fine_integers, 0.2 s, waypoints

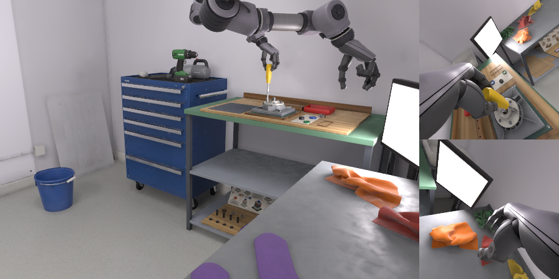R 380 -400 1120, 0 0 -100, 98 -17 0, 53, tips 15 13 124, 24 81 125, 5 81 126, -11 40 66, -27 38 59. L 385 409 1105, 2 -2 -100, -68 73 -2, 19, tips 15 -28 124, 22 -63 126, 5 -60 125, -12 -43 56, -28 -40 51. Base. Camera -215 -1330 1243, 15 95 -29, 99 -15 1
38026,-39957,112004,-24051,-20156,-27,5262,1475,1318,12425,2356,8074,12530,500,8087,12571,-1127,3975,6603,-2709,3782,5909,38495,40919,110499,-11454,29161,-363,1887,1500,-2786,12392,2190,-6336,12575,500,-6009,12490,-1177,-4272,5557,-2772,-4005,5082,0,0,0

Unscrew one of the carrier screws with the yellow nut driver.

37982,-40058,112056,-24075,-20167,1,5294,1542,1245,12414,2384,8120,12529,500,8072,12568,-1140,3970,6608,-2713,3780,5916,38478,40752,110107,-17704,25687,-460,430,2004,-6503,10783,1992,-3656,11384,500,-4433,11710,-1161,-4234,5591,-2741,-3971,5106,4,1,0
